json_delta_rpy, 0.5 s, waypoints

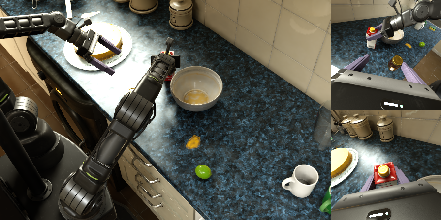R 673 123 108, 52 56 -65, 74 -68 0, 54. L 462 192 188, 48 -58 -66, -73 -68 6, 110. Camera -67 -825 1281, 37 50 -78, 76 -64 -5

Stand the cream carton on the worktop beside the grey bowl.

{"right": {"position": {"x": -0.4, "y": -1.9, "z": -17.7}, "rotation": {"roll": -0.1, "pitch": 0.0, "yaw": -0.1}, "grip": 0.40}, "left": {"position": {"x": -0.2, "y": 0.0, "z": 0.1}, "rotation": {"roll": 0.0, "pitch": -0.1, "yaw": 0.0}}}
